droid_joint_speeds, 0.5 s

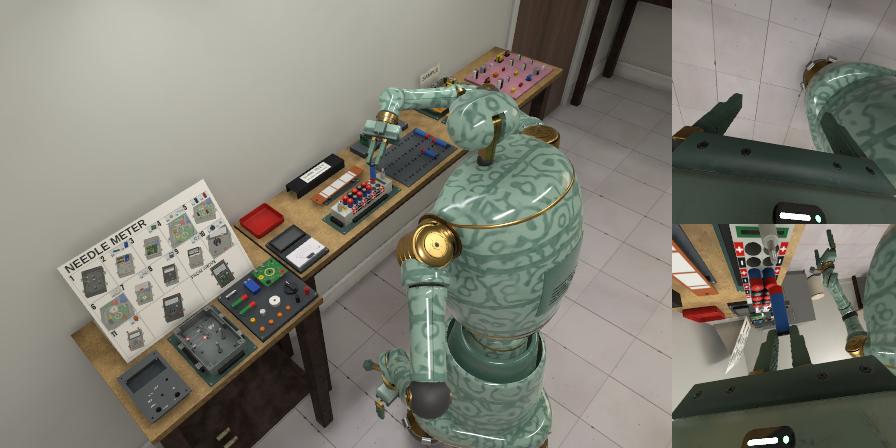R joints 96 37 -80 89 -65 79 -91, 516 -31 954, -31 81 -50, -94 -35 1, 17. L joints -39 41 -13 112 30 -59 48, 109 341 497, 0 0 -100, 1 -100 0, 110. Torso joints 200. Base. Camera -347 895 1983, 53 -46 -71, -71 -70 -7

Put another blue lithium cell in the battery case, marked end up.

[-0.06, 0.00, -0.01, -0.01, -0.01, -0.03, -0.05, 0.90, 0.00, 0.00, 0.00, 0.00, 0.00, 0.00, 0.00, 0.00, 0.000, 0.000, 0.000, 0.000]
